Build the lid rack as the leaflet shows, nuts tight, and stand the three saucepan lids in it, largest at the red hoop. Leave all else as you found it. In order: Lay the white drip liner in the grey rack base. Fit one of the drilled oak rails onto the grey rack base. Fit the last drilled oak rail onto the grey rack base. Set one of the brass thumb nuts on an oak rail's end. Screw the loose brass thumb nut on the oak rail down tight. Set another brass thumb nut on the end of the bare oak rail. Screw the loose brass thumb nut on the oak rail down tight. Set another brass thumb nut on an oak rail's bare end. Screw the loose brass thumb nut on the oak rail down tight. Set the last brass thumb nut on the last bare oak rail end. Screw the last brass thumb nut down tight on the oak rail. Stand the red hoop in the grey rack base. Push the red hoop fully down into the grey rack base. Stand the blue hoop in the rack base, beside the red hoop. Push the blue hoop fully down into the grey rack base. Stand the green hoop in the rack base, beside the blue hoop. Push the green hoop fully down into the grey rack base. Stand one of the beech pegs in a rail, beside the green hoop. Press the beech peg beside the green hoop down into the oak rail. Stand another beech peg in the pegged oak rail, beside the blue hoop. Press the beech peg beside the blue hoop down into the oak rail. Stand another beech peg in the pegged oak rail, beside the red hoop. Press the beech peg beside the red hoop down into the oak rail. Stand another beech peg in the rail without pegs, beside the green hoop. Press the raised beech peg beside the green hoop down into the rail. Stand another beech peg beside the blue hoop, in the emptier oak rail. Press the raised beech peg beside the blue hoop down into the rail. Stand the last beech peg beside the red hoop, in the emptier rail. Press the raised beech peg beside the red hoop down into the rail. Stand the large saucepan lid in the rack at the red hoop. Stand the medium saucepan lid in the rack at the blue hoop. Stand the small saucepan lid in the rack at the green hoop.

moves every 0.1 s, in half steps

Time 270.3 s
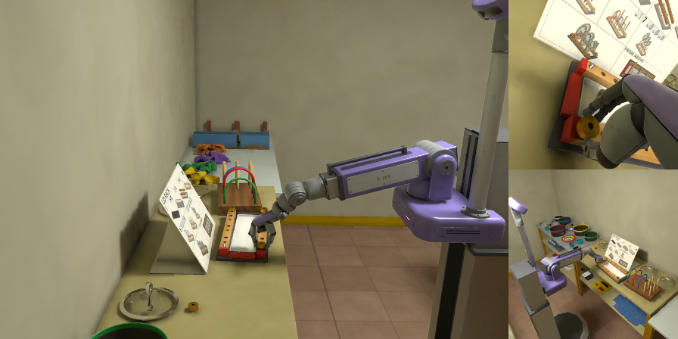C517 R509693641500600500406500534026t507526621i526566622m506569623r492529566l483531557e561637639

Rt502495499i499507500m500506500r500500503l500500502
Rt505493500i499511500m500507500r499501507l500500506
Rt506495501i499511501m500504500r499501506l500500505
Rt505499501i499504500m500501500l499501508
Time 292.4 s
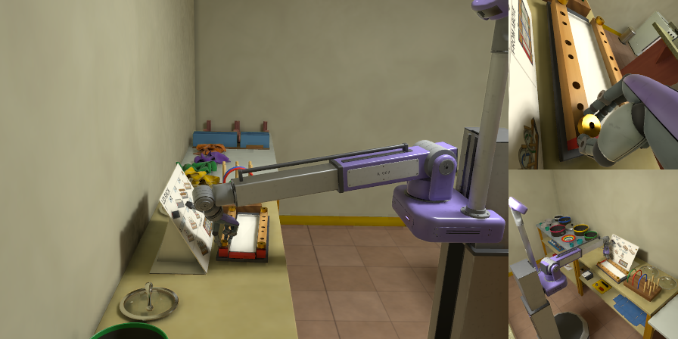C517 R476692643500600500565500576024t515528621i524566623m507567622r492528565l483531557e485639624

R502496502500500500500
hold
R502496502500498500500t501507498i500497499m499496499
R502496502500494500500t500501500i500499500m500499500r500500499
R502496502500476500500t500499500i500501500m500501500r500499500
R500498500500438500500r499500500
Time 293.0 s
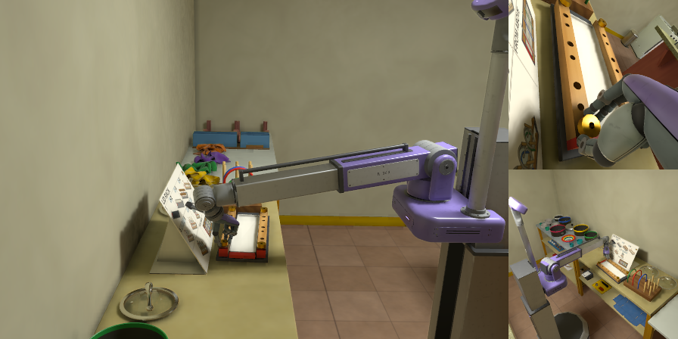C517 R475692643500600500561500580026t516526622i524567623m506567623r492528565l483531557e486638623

R500498498498404500500t500499500i500501500m500501500r500500499
R502498498500386500500i500502500m500501500r500500499
R504496500500382502500t500496500i500504500m500504500
R504498500500380502500i500504500m501505500
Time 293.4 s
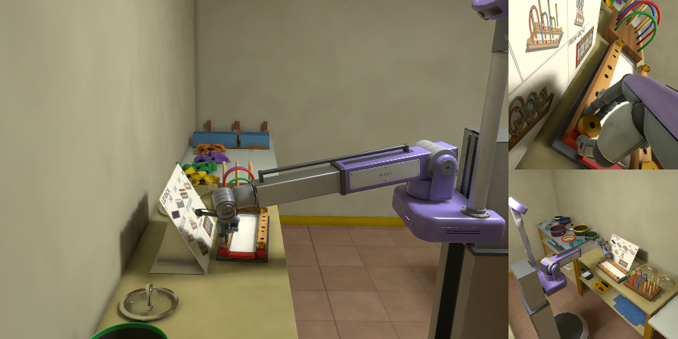C517 R475692643501600500495500600030t516525622i524569623m506570623r492528566l483531557e504638621

R504496500500380502500m500504500r500501502l500500502
R504496502500382502500i500502500r500500503
R504496502498382502500t499499500r499502506l499500509
R504498504498382502500i500501500r499502506l499500506
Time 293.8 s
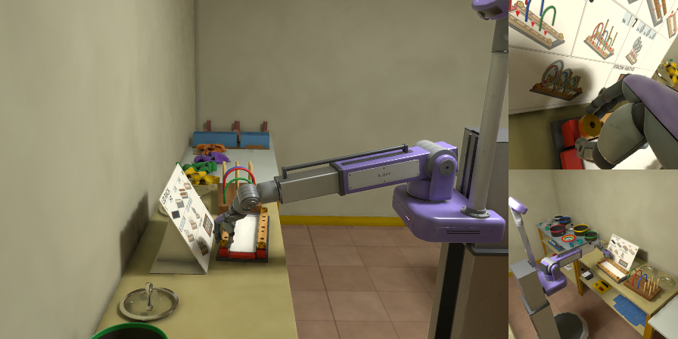C517 R476692642502600500424501565037t516522622i524573623m507574623r492528569l483531560e523638631

R502498504498384502500r500501505l499501509
R502498504498386502500r500501504
R500496504496388502500r500501503l500501506
R500496504496388502500r500501503l500501502
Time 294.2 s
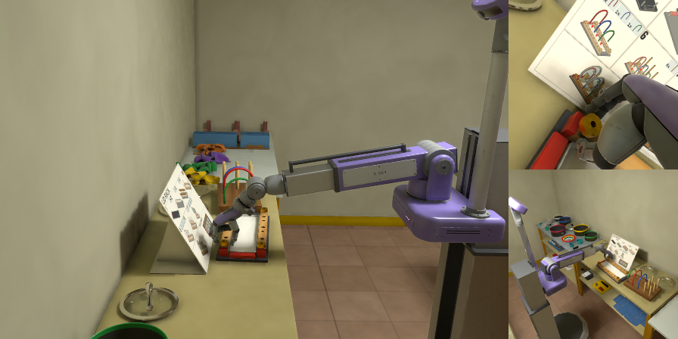C517 R476692642502600501400502493037t515521622i524574623m507574623r492531576l482531568e528638649

R500496504496388502500l500501502
R500496504498386502500
R500496504498384500500
R498496502496382500500l501500501
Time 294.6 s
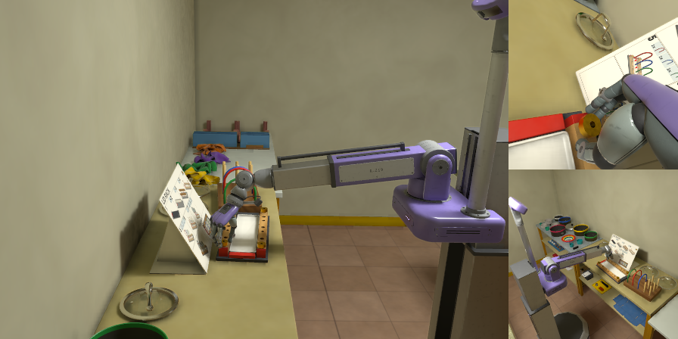C517 R476692643500600502434501425037t515521622i524574623m506574623r492531578l481532570e517638664

R498496500496380498500
R498496502498382498500
R500496502498382498500
R500498502498382498500
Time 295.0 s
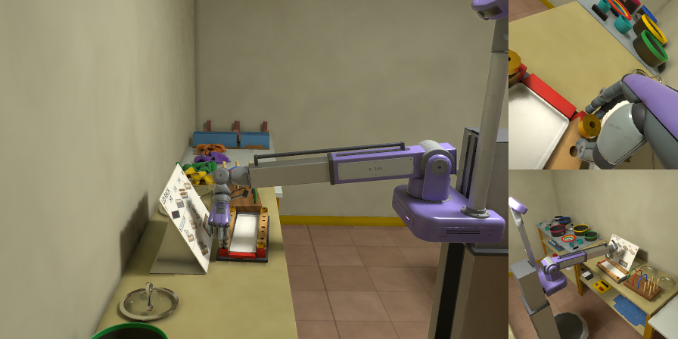C517 R476692643499600501498501400037t515521622i524574623m506574623r492531578l482532570e495638668

R498496500498394498500
R498496500500432498500
R500496500500470498500
hold
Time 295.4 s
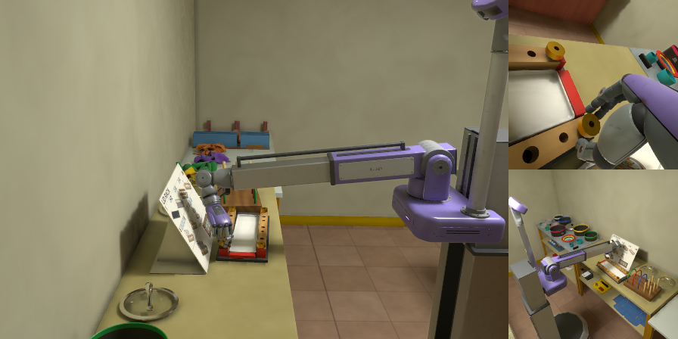C517 R475692643499600500555500417037t515521622i524574623m506574623r492531578l482532570e482638663

hold
hold
R504498500t500503500i500496500m500497500
R504498498t500507500i500495500m500493500
R504498498t500510500i500495500m500490500
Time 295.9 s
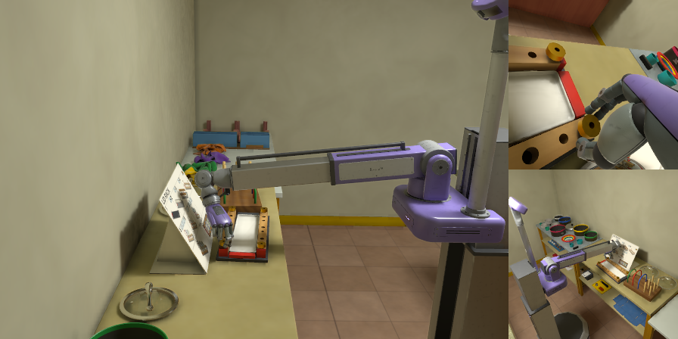C517 R476692643500600500556500417032t515524622i524571623m506571623r492531578l482532570e482638663

Rt500504500i500495500m500496500
Rt500498500i500495500m500499500
Rt500503499i499499500m500498499
Rt501509498i499498500m500496499r500500497l501500498
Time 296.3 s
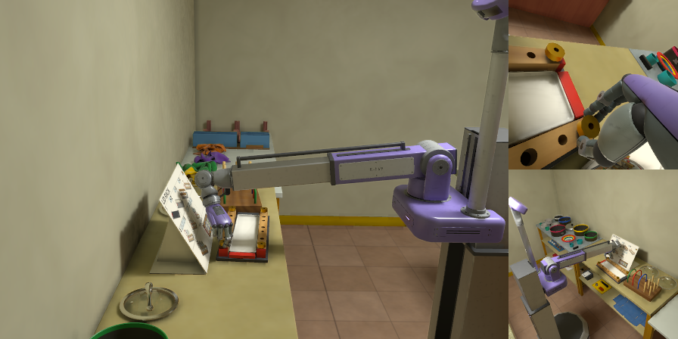C517 R476692642500600500555500417027t515525622i524567623m507567623r492531578l482532570e482638663

R502498502500508500500t501511497i499498499r500499496l501499496
R502498502500544500500i500497499m500496499r500499496l502499496
R502498500500586500500i500496499m500494499r500499496l502499496
R502498500500612500500t502510498i500495499r500499496l502500496
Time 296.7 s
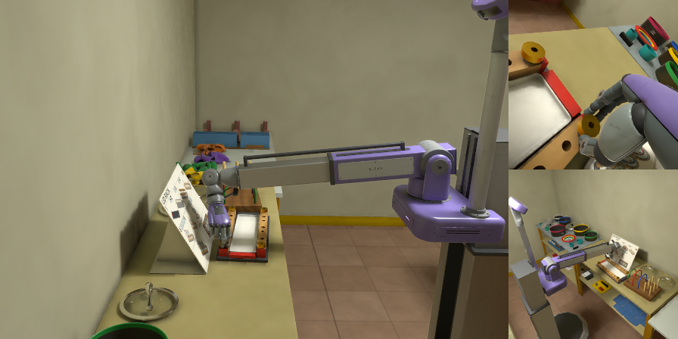C517 R475692643500600500530500405024t514528622i524567623m507566623r492530574l483531566e488638666

R502498500500618500500t503511497m499494498r500499496l501499496
R502498500500618502500t503513497i499495499m499494498r500499496l501499496
R502498500500620502500r500499496l500499496
R502498500500618502500r500499496
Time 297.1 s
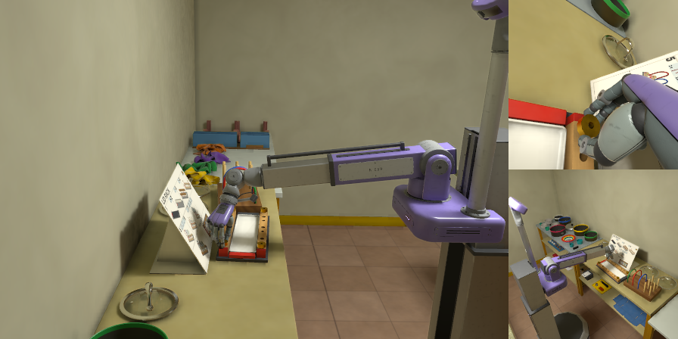C517 R475692643501600500444501417023t514527622i524566623m506565623r492529569l484530560e510638667

R502498500500618502500r500499496
R502498500500616504500t504513496r500499496l500501499
R502498498500616504500
R502498498502612502500
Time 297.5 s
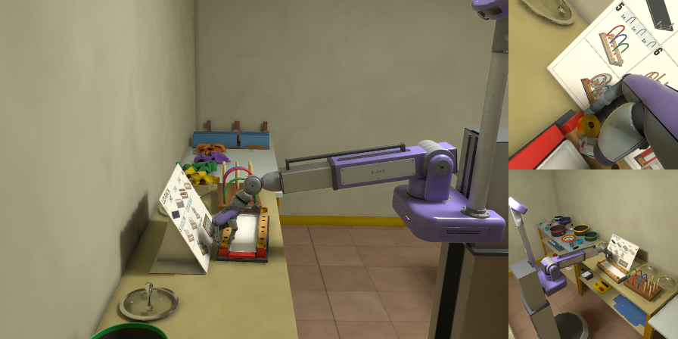C517 R476692643501600500402501482023t514528622i524567623m506565623r492528566l483530558e525638655

R502498498502612502500i499494499r500501498l501501499
R500498498502614502500
R500498500502618502500
R500498500502618502500r499501498
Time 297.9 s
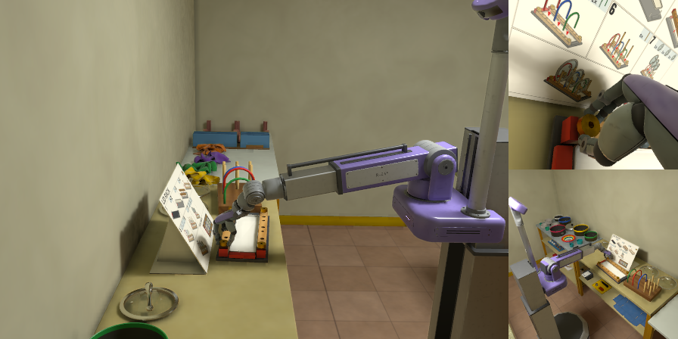C517 R476692643501600499417501556023t514528622i524567623m506565623r493529565l484531557e526638637

R498498500502618502500
R498498500502620500500
R498498500502620498500
R500498502502618498500
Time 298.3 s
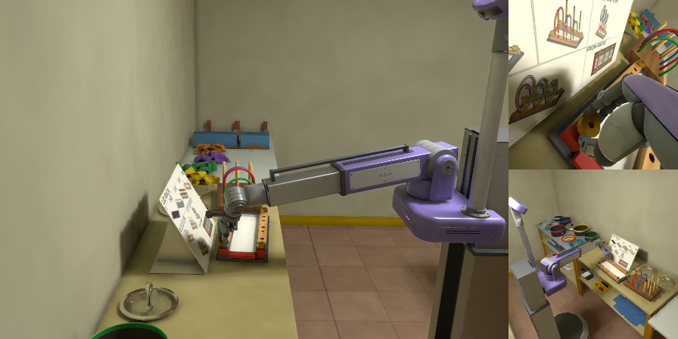C517 R476692643500600499484501599023t514528622i524566623m506565623r492529564l483531556e511638623

R500498502502618498500
R500498502502618498500
R500498502500616498500
R500496502500582498500
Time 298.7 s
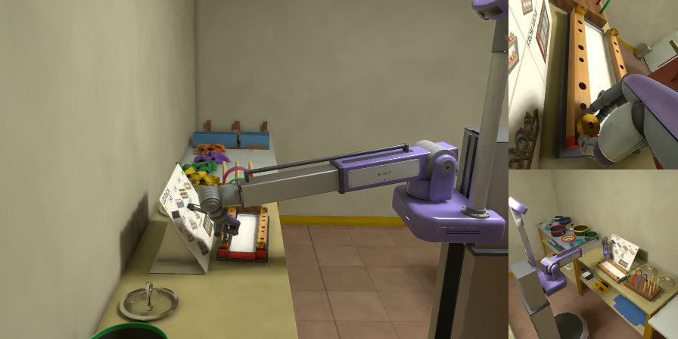C517 R476692643499600500558501581023t514528622i524566623m506565623r492529564l483531556e490639622

R500496502500540498500
hold
hold
R500496504500496500500t503510498i499495499
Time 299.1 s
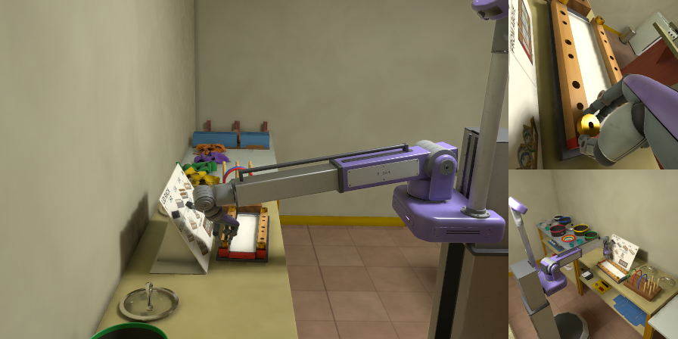C517 R476692643500600500565500576023t514528622i524567623m506565623r492529564l483531556e485639624

R500496504500486500500t501504499i500498499m500498499r500500499l500500501
R500498502500450500500t500499500i500501500m500501500r500500501l499500500
R500498500500412500500r499500500l501500500
R500496498500388502500i500501500m500501500r500500499l501500500
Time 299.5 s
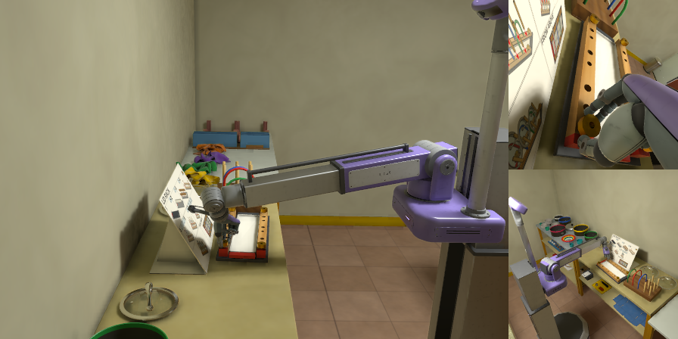C517 R475692643501600499529500596026t514527622i524569623m506567623r492529565l483531556e492639621

R502496498500384502500t500499500r500500499
R502498500500384502500t500498500i500502500m500502500
R502498502500382502500t500494500i500506500m500506499r500500503l500500502
R504496502500384502500t501495500i500505500m501507499r500501505l500500508
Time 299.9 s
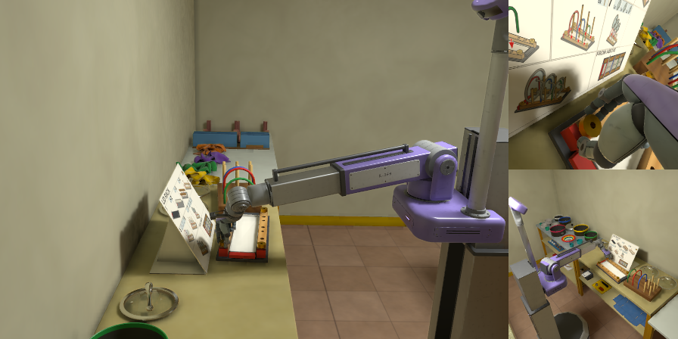C517 R475692642501600500452501587034t514523622i524573623m505572623r492529566l483531557e513638624

R504496502500384502500m501505499r500501505l500500506
R504498502498384502500m501501500l499501507
R504498502498382502500r499501503l500500503
R504498504496386502500r499501503l500500506
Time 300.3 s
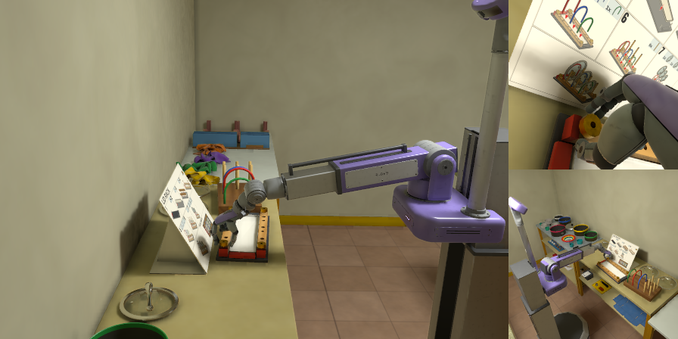C517 R476692642501600501406501535038t515521622i524574623m507575623r492530571l482531564e527638639

R502498506496390502500r499501503l500501506
R500498506496390500500r500501503l500501506
R500496504498388500500r500501503l500501502
R500496502496386500500r500500502l501501502
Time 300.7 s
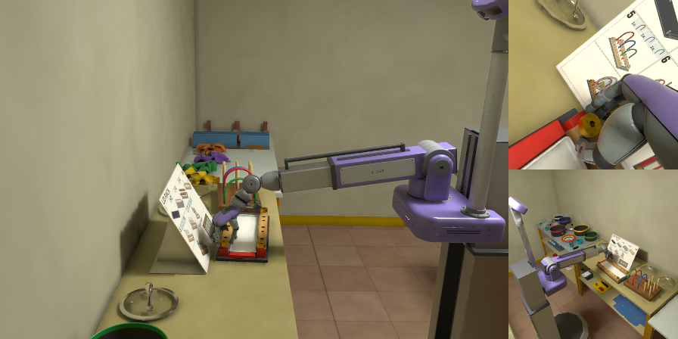C517 R476692643500600502412501452038t515521622i524574623m507574623r491532577l481532569e525638656

R500496500496384500500
R500496500496384498500r500500501
R500496502496382498500l500500501
R500496502496382498500
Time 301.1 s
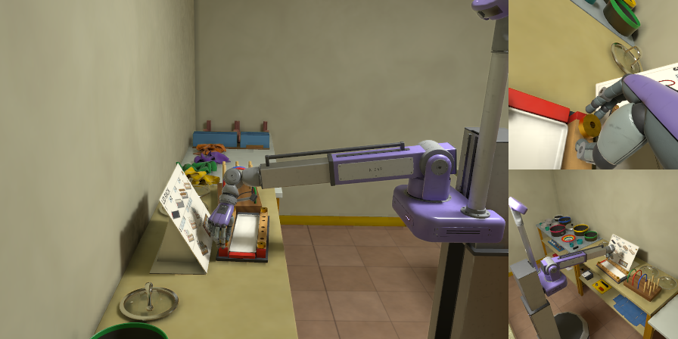C517 R476692643499600502463501407038t515521622i524574623m507574623r491532578l482532570e508638667

R498496502498382498500
R500496500500382496500
R500496500500384496500
R500496500498418496500
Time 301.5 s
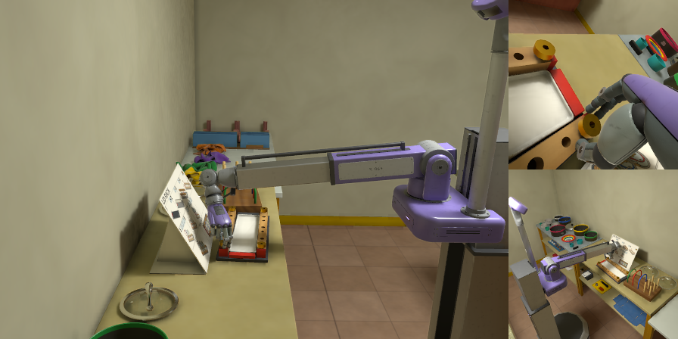C517 R475692643498600500549501413038t515521622i524574623m507574623r491532578l482532570e487638665

R500496500498462496500
hold
hold
R502498502
Rt500502500i500498500m500497500
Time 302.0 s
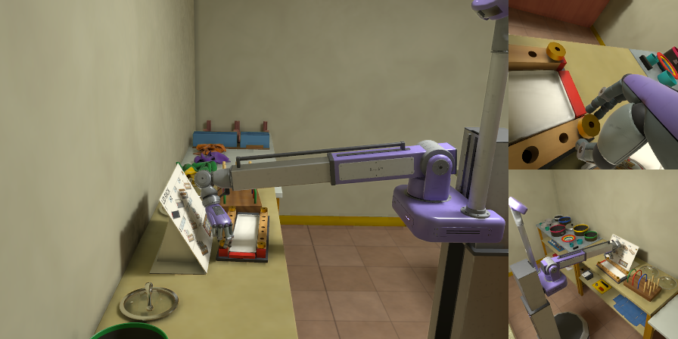C517 R475692643500600500556500417038t515521622i524574623m507574623r491532578l482532570e482639663

R504498500t500506500i500494500m500494500
R504498498t500509500i500491500m500491500
Rt500504500i500495500m500495500
Rt500498500i500495500m500495500
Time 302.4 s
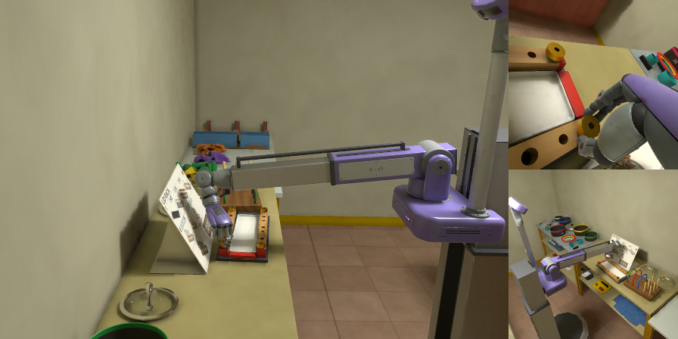C517 R476692643500600500556500417027t515524622i524566623m507566623r491532578l482532570e482639663

Rt500503499i499499500m500499499
Rt501509497i499497499m500497498r500499496l501500497
Rt501514496i499496499m499496498l502499496
R502498502500516500500r500499496
R502498500500558500500t501512497i499495499m500495499r500499496l502500496
R502498500500596500500r500499496l502500496
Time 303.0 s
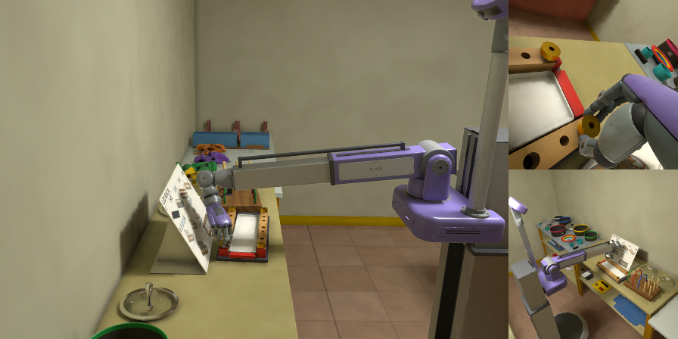C517 R476692643500600500543500410024t514527621i524566623m506566622r492531574l483531566e485639665

R502496500500616502500r500499496
R502498500500620502500t502511497r500499496l501499496
R502498500500618502500
R502498500500618502500r500499496l500499497
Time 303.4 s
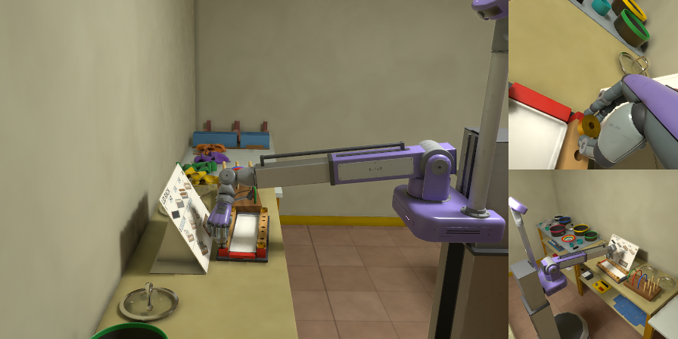C517 R475692643501600500466501406024t514527621i523566623m507566622r492529570l484530561e506638668

R502498500500620502500r500499496l500500497
R502498500500620502500
R502498500500616502500r500500496
R502498500500612502500
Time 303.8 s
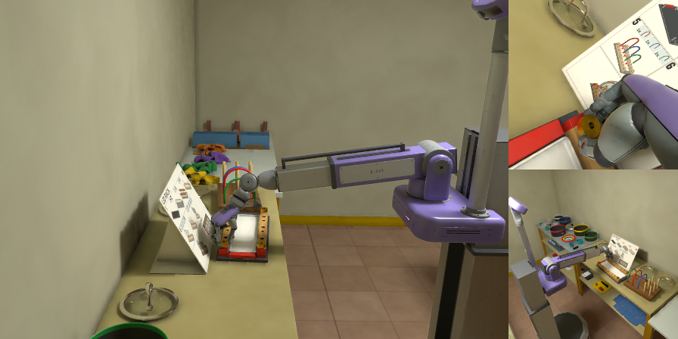C517 R476692643501600500408501460024t514527621i523566623m507566623r492528566l483530558e524638657

R502498500502612502500
R500498500502612502500t503511497r500500497l500501500
R500498500502616502500
R500498500502618502500
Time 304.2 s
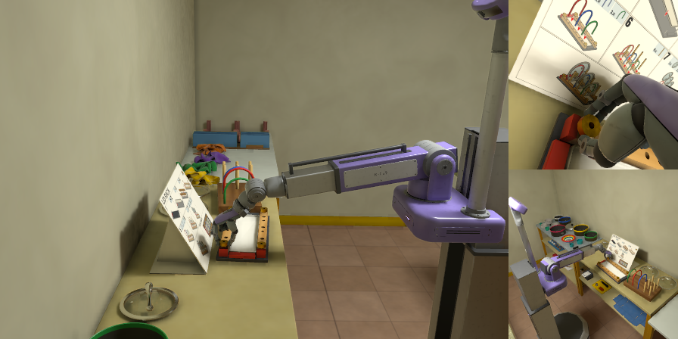C517 R476692643501600499406501534024t514527621i523566623m507566623r492529564l483531557e527638640

R500498500502620500500
R500498502502618500500
R500498502502620500500
R500498502504620498500
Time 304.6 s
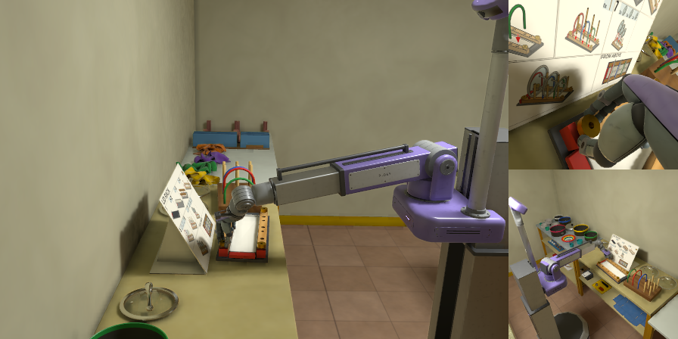C517 R476693643499600499460501592024t514527621i523566623m507566623r492529564l483531557e515638625

R500498502502620498500
R500496502502618498500
R500496502500618498500
R500496502500610498500
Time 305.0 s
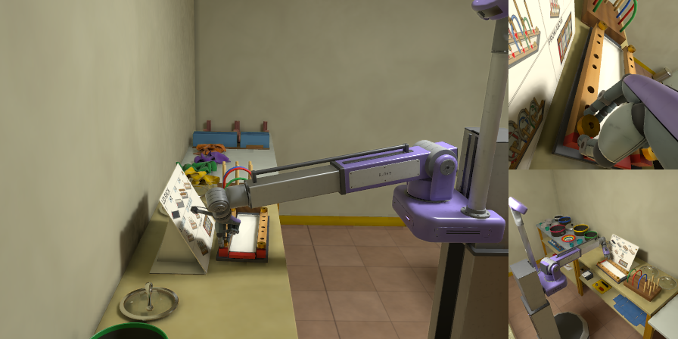C517 R476693643499600500529501596024t514527621i523566623m507566623r492529564l483531557e493639621

R500496502500570498500
hold
R502496502500506498500
hold
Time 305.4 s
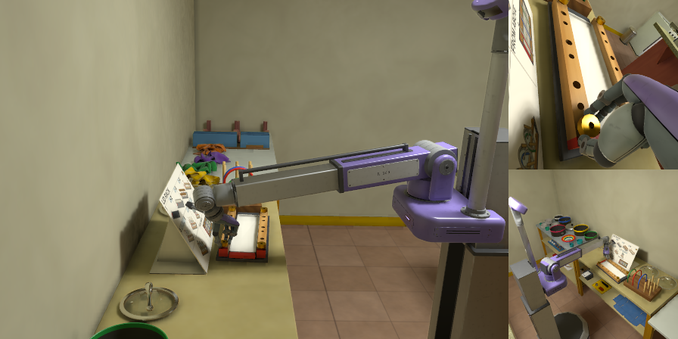C517 R476692643500600500565500576024t514527621i523566623m507566623r492529564l483531557e485639624

Rt503510498m499495498
R502496504500498500500t501505499i500497499m500498499r500500499
R502496502500494500500t499500500i500501500m501500500r500501500
R500498502500466500500t500500499m501501500r499500500
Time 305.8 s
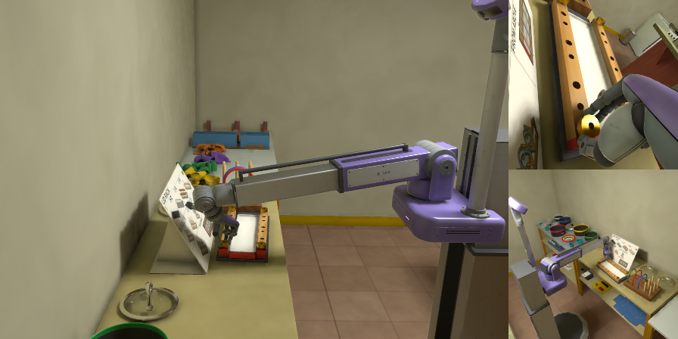C517 R476692643500600500565500576025t514527622i524566623m506566623r492529564l483531557e485639624

R500498500500424500500t500499499i500501500m500501500r500499500
R500498498500394502500t500499500i500501500m500501500r500500499
R502498498500384502500t500498500i500502500m500501500r500500499
R502498500500382502500t500495501i500505500m500505500r500500501l500500501
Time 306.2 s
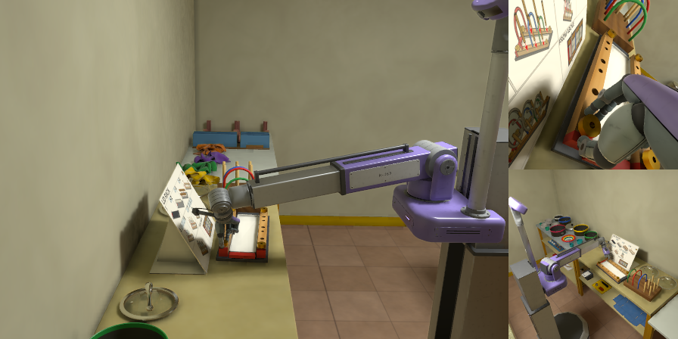C517 R475693643501600500508500600029t514525621i524569623m507569623r492529564l483531557e501639620

R504496500500384500500t500496500m500507499r500500505l500499505
R504496500500382502500m500505500r499501509l500500509
R504496502498382502500t501499500m500501500l500500506
R504498504498382502500l500502508
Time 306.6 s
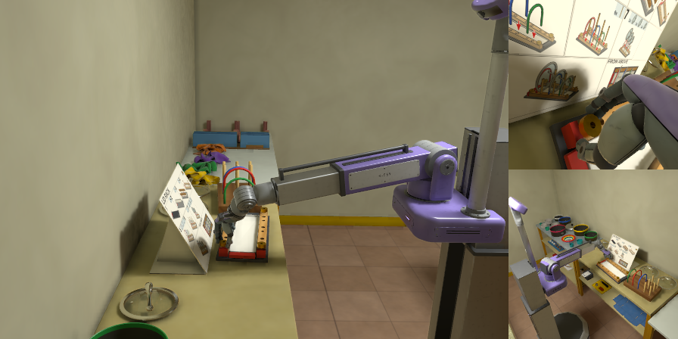C517 R476692642501600500434501575038t514521621i524574623m507575623r492529572l482531564e521638629

R504498504498382502500r500501503
R504498504498384502500r500501503l500501506
R502496504498388502500r500501502
R500496504496390502500r500501502
